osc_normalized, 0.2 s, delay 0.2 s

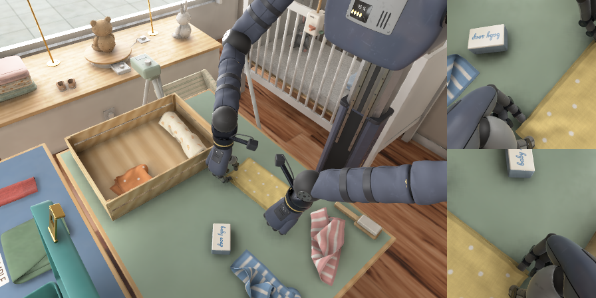R 419 -123 824, -53 -1 -85, 84 14 -52, 12, tips 15 28 124, 15 66 125, 7 43 74, -10 41 66, -21 39 60. L 411 87 824, -53 -7 -85, -83 23 50, 12, tips 15 -28 124, 15 -66 125, 6 -44 74, -10 -40 66, -22 -39 59. Base. Camera 872 328 1604, -46 -51 -72, -76 65 3

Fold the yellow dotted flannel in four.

[0.050, 0.006, 0.035, 0.000, 0.000, 0.000, 0.76, 0.000, 0.000, 0.000, 0.000, 0.000, 0.000, 0.000, 0.000, 0.000, 0.000, 0.000, 0.000, 0.000, 0.000, 0.000, 0.053, 0.004, 0.035, 0.000, 0.000, 0.000, 0.76, 0.000, 0.000, 0.000, 0.000, 0.000, 0.000, 0.000, 0.000, 0.000, 0.000, 0.000, 0.000, 0.000, 0.000, 0.000, 0.000, 0.000, 0.000]
